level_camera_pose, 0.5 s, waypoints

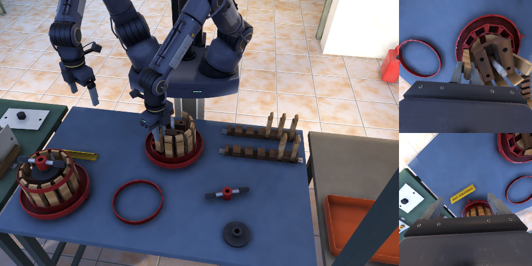R -385 684 870, 0 100 1, 80 0 -60, 100. L -134 789 785, 0 100 0, 62 0 78, 15. Base. Camera 931, 0 70 71, 100 0 0
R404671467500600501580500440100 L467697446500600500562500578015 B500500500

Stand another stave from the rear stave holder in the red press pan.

L467701446500600500563500578000
